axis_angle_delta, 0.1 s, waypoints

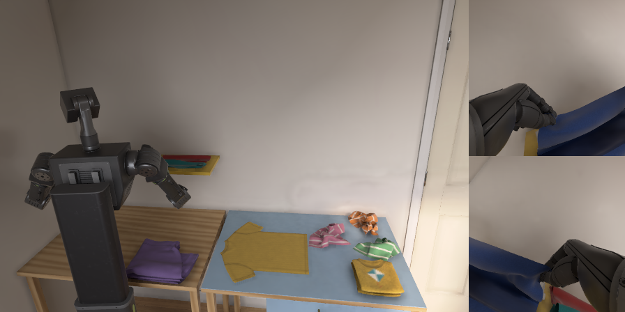R 598 -38 1245, 71 26 -66, 70 -12 70, 0, tips 9 35 105, 15 41 105, 3 40 106, -11 38 102, -24 40 92. L 637 202 1242, 44 -70 -56, -70 12 -70, 0, tips 13 -34 106, 20 -41 105, 6 -40 106, -8 -36 47, -18 -35 43. Base. Camera -1212 -596 1906, 93 2 -36, 1 -100 -5

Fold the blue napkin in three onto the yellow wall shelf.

right position: -1.6 0.3 -1.4; rotation: 0.26 0.96 0.02 2.5; thumb: 0.5 1.7 -0.7; index: 0.3 -1.1 -0.4; middle: 0.1 -0.6 -0.4; ring: 0.0 0.0 0.0; little: 0.0 0.0 0.0
left position: -1.5 0.3 -1.4; rotation: -0.33 0.65 -0.69 0.5; thumb: 0.1 -1.9 -0.8; index: -0.2 0.6 -0.3; middle: -0.2 0.8 -0.4; ring: 0.0 0.0 0.0; little: 0.1 0.1 0.1
base: 0.0 0.0 0.0
